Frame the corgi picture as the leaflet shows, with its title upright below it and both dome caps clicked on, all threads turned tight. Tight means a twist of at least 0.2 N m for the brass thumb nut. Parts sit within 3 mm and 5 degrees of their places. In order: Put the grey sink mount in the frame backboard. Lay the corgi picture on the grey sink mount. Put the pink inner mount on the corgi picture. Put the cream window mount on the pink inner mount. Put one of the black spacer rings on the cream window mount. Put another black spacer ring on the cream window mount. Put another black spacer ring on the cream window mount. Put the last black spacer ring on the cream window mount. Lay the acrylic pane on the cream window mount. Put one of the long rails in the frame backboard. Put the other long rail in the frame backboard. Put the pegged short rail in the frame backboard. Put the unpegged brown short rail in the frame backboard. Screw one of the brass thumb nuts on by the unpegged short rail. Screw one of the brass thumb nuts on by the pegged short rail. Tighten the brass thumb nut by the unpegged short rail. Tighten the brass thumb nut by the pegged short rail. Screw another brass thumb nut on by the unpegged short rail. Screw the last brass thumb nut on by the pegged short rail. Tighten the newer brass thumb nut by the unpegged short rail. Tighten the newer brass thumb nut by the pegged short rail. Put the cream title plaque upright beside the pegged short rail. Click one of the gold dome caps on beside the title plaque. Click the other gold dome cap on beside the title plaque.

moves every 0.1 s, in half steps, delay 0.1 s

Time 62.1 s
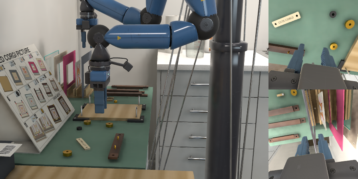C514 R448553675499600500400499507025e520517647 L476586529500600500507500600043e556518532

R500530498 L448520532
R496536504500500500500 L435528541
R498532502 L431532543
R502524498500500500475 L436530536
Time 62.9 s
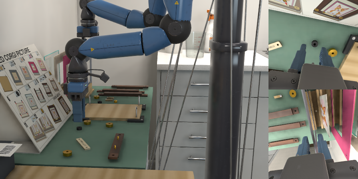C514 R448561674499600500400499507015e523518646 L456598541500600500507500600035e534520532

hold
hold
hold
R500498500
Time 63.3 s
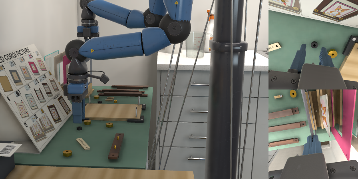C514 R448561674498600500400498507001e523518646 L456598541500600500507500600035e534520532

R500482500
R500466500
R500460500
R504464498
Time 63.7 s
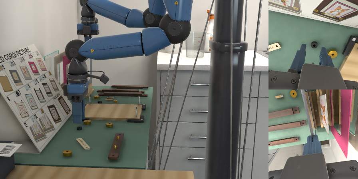C514 R448558674498600500400498507001e522518646 L456598541500600500507500600035e534520532

R513478489496504502500
R529492478492510503500
R548498465486518505500
R561498454480526507500
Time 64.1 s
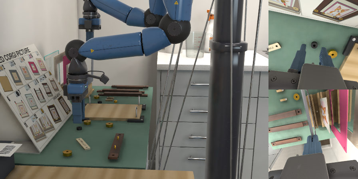C514 R451553671497600498401497510001e525518646 L456598541500600500507500600035e534520532

R562496446478528508500
R556494444476528506500
R546492445476528502500
R536492445474528500500
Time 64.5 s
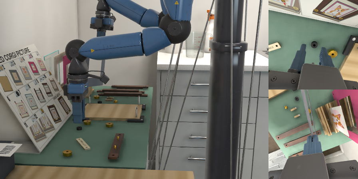C514 R465552660489598483405495531001e540520640 L456598541500600500507500600035e534520532

R528492448472528498500
R525490450474526496500
R521490450474524494500
R519492453471524492500
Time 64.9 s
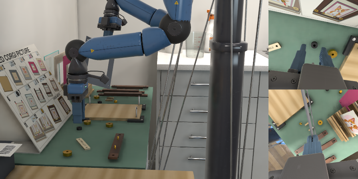C514 R471550648485593467414504551001e549520635 L456598541500600500507500600035e534520532

R517492455469522490500
R515494457471520488500
R513496459471520486500
R513498459469518484500
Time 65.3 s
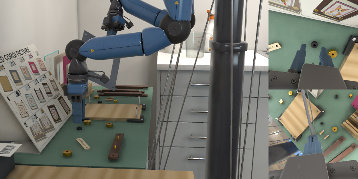C514 R475548638485585450425523562001e554519633 L456598541500600500507500600035e534520532

R513502461471516482500
R513506463471514482500
R516512465471514482500
R516520467471512480500
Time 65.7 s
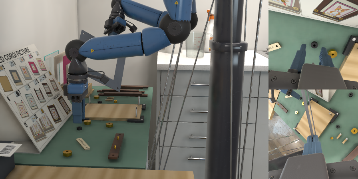C514 R478549629488574433438547563001e556519632 L456598541500600500507500600035e534520532

R518526469470510478500
R518530471470510478500
R518536471472510478500
R518540471472510478500
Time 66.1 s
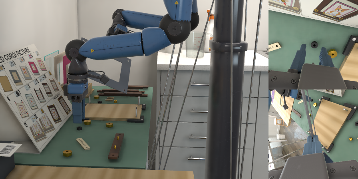C514 R482554622492558419453569555001e557518631 L456598541500600500507500600035e534520532

R518542473472508476500
R518546473472508476500
R518550473472508476500
R520552473472508476500
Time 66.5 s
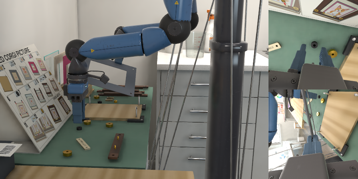C514 R486564615495540409471587540001e556519631 L456598541500600500507500600035e534520532

R520552475472508476500
R518554475474508476500
R516554475476506478500
R515548479481506481500
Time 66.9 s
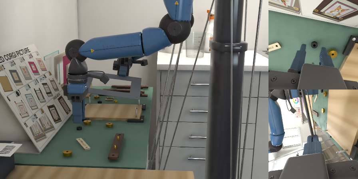C514 R490576609495520402490597521001e551520634 L456598541500600500507500600035e534520532

R509542487489504489500
R504534496496502494500
R502518498
hold
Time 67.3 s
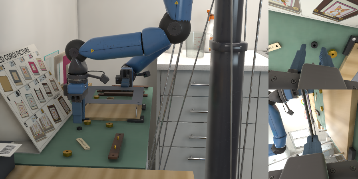C514 R492586606494510401501599510001e543520638 L456598541500600500507500600035e534520532

hold
hold
R494502506498500500500
R489506513
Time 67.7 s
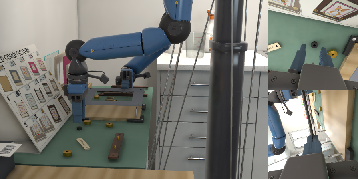C514 R492586606494511401501599511001e543520638 L456598541500600500507500600035e534520532

R491508511
R496510504
R498506502
hold
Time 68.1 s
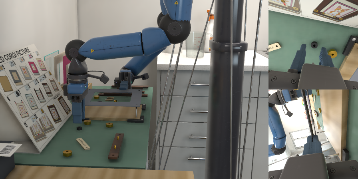C514 R490588608494510401501600510001e538520641 L456598541500600500507500600035e534520532

hold
R500512500
R500522500
R498524500
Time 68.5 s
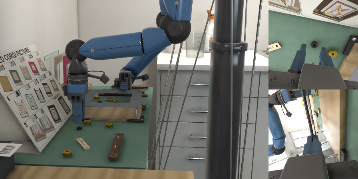C514 R491590608494510401501599510001e536520642 L456598541500600500507500600035e534520532

R500524500
hold
R500504500
hold
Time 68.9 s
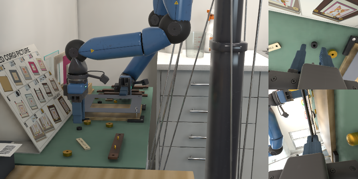C514 R490594608494510401501600510001e529519646 L456598541500600500507500600035e534520532

hold
R502498500500500500510
R500498500500500500508
R500500500
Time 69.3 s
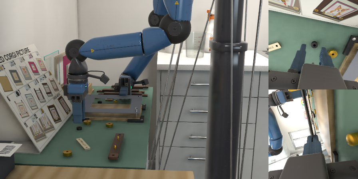C514 R491594608494510401501599510001e529519646 L456598541500600500507500600035e534520532

hold
hold
hold
hold
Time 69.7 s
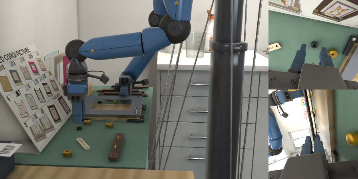C514 R491594608494510401501599510008e529519646 L456598541500600500507500600035e534520532

R500504500504500500500
R500508500510500499500
R500512500516500499500
R502514498520500499500
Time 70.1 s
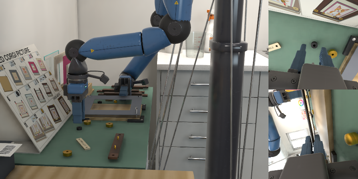C514 R490595608494515401501599515008e532520645 L456598541500600500507500600035e534520532

R502516498520500499500
R500516500520500499500
R498512502516500499500
R500508504512500499500
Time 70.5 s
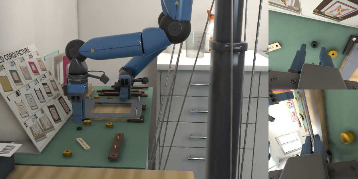C514 R491599608494530405502595530008e539520640 L456598541500600500507500600035e534520532

R501504516
R504500528
R502486536
R500472536502498502517
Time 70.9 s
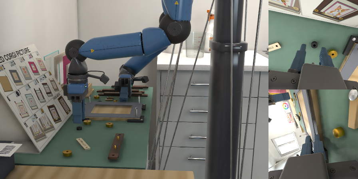C514 R491599612494534406502594534008e540520640 L456598541500600500507500600035e534520532

R488462535507492510500
R474458534509488517500
R466462534512484523500
R462466533514480527500
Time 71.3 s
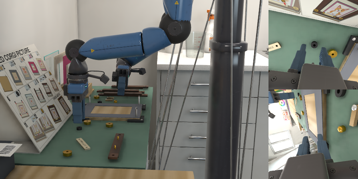C514 R487591620497539408491592539025e542520638 L456598541500600500507500600035e534520532

R460470533516480527500
R460470533516480525500
R460470531514480525500
R458468533514480527500
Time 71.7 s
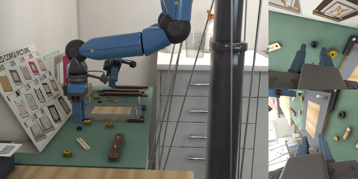C514 R478584628502550413467582546025e539520640 L456598541500600500507500600035e534520532

R460468533516482527500
R460468533516482527500
R460470533514480527500
R458470533514480525500
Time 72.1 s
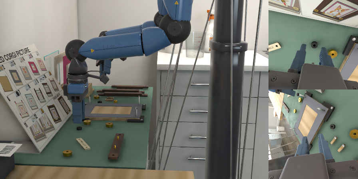C514 R469577635503560420444567549025e535520643 L456598541500600500507500600035e534520532

R458470533516480525500
R458470535516480527500
R458470535514480527500
R458470535514480525500
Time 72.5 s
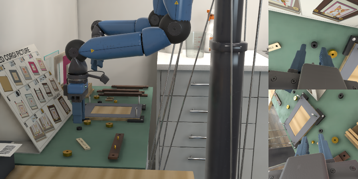C514 R460570643501569428425548545025e529519646 L456598541500600500507500600035e534520532

R458470535516478525500
R458472537516478525500
R459474539514478523500
R459478541514476523500
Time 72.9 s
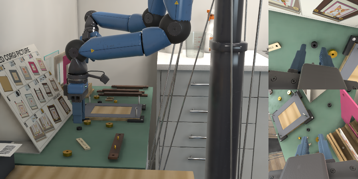C514 R451564651499577436410527535025e523518649 L456598541500600500507500600035e534520532

R459482543515476521500
R459488545515474521500
R463496543513474519500
R467502540511476515500
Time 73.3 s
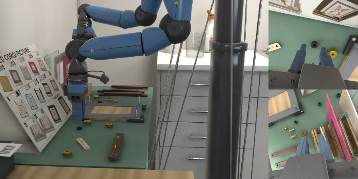C514 R441561661497583445402509518025e514515654 L456598541500600500507500600035e534520532

R476504532509482511500
R485504521507490508500
R493502509504496504500
R498498502502498502500
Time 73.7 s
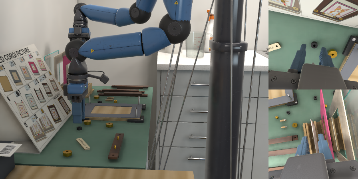C514 R437562667497586449400501507025e509512657 L456598541500600500507500600035e534520532

hold
hold
R500512498
R500526498500500498500
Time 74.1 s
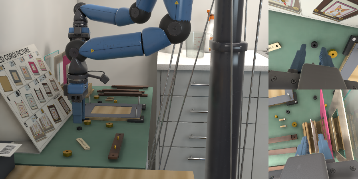C514 R437562667497587450400500506025e508512657 L456598541500600500507500600035e534520532

R502532498
R500532498
R500530500
R502524500
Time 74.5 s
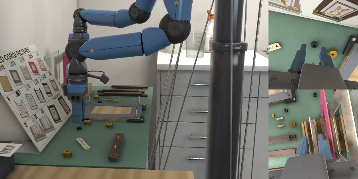C514 R437569666498586450400501506025e508512657 L456598541500600500507500600035e534520532

R502512500
hold
R500500500
R500500500500502500475
hold
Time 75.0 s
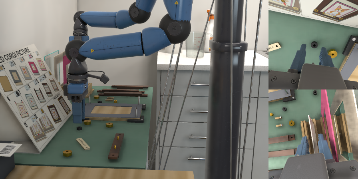C514 R437571666498587450400501506025e508512657 L456598541500600500507500600035e534520532

hold
hold
hold
hold
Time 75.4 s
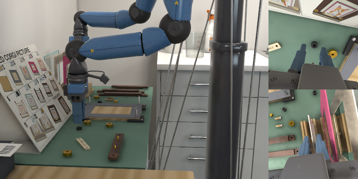C514 R437571666497586450400501507010e508512657 L456598541500600500507500600035e534520532

hold
hold
R500492500
R500474500
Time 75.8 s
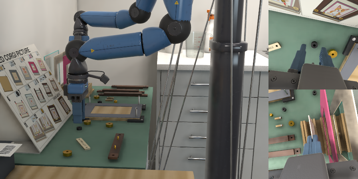C514 R437571666497587450400501507001e508512657 L456598541500600500507500600035e534520532

R500460500
R502458498
R505466490
R510478477
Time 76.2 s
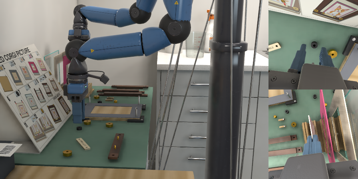C514 R437563666497587450400501507001e509512657 L456598541500600500507500600035e534520532

R517482457498502498500
R528480434498504498500
R536482417498504496500
R542486409498504496500
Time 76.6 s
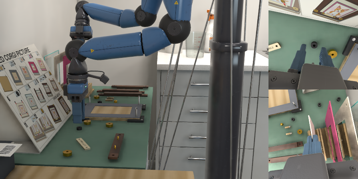C514 R442559655497586450400502509001e514515652 L456598541500600500507500600035e534520532

R546488409498504496500
R550490408496502494500
R552492410495502490500
R554494414497500488500
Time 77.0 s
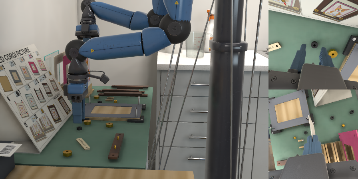C514 R452556634499586448401506512001e527519644 L456598541500600500507500600035e534520532

R558494414497500488500
R560494416497498488500
R562494418497498486500
R567496419499498484500
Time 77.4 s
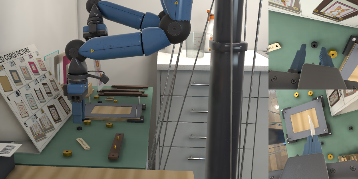C514 R465555615507585448402516511001e538520640 L456598541500600500507500600035e534520532

R569500419499496482500
R569506421499494482500
R563518427499494480500
R550534436498496476500
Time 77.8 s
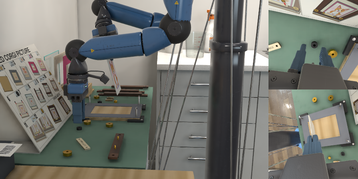C514 R480556597520583448404528508001e546520640 L456598541500600500507500600035e534520532

R525544454498498472500
R493548480496498468500
R470548496496500464500
R462548503498500464500
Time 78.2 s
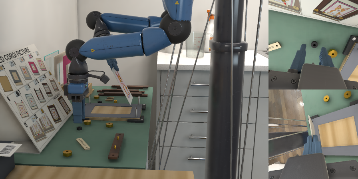C514 R484566590539575447413549506001e541520639 L457598541500600500507500600035e534520532

R464544504498500468500
R472536502498500472500
R480530501499500480500
R490528501501500490500
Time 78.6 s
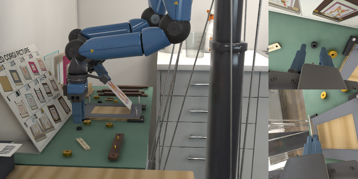C514 R476575590556563446428569505001e522518636 L456598541500600500507500600035e534520532

R498520502
R500508502500500500500
hold
hold
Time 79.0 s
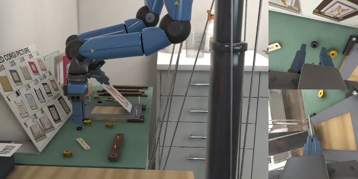C514 R476578590558561446430571504001e516517635 L456598541500600500507500600035e534520532

R498502498
R498504496500502500500
R500504496
hold
hold
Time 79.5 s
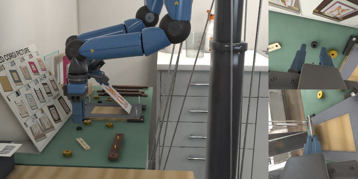C514 R475579590558561445430571505001e516516635 L456598541500600500507500600035e534520532

hold
hold
R502498502500500502500
hold
hold
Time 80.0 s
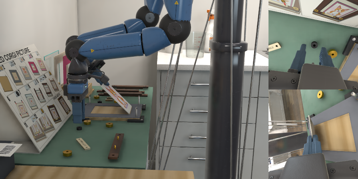C514 R475579590557561445429571505001e516517635 L456598541500600500507500600035e534520532

hold
R498502500500498498500
R498504500500498498540
R500504500500500500540
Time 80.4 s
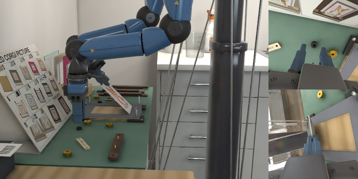C514 R475579590558561446429571505001e516516635 L456598541500600500507500600035e534520532

R502502500500500500540
R502500500500500500540
R500500500500500500540
R500500500500500500539
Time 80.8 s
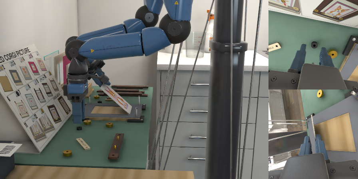C514 R475580590558561446430571505021e515516635 L456598541500600500507500600035e534520532

hold
hold
hold
hold
hold
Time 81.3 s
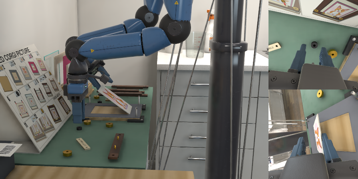C514 R475580590558561446430571505041e515516635 L456598541500600500507500600035e534520532

hold
R498500500
R490512501500500504500
R482526501501500510500
